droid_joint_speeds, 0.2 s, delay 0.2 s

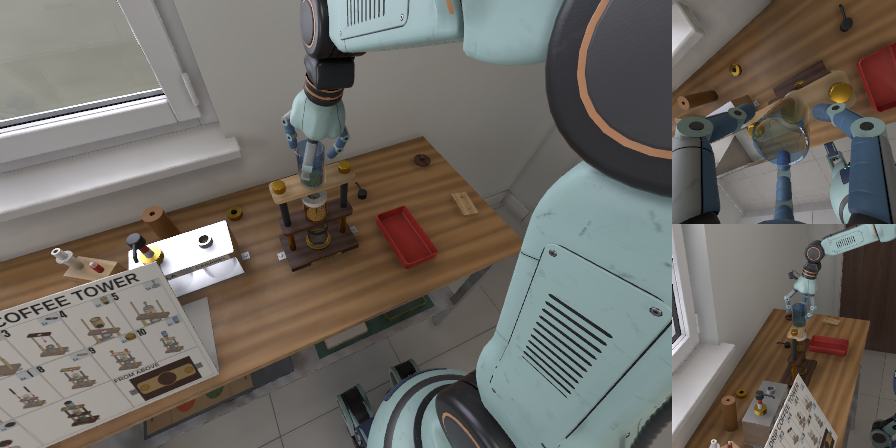R joints -3 3 103 8 53 149, 466 52 325, 22 13 -97, -84 -48 -25, 74, tips 0 -45 146, 39 22 146, -39 22 146. Torso joints 255. Base. Camera 40 181 713, 53 -23 -81, -40 -92 0

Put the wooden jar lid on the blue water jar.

[-0.01, -0.07, -0.22, -0.08, 0.30, 0.08, 0.53, 0.000, 0.031, 0.000, -0.026, -0.017, 0.000, 0.030, -0.018, 0.000, 0.000, 0.000, 0.000, 0.00]
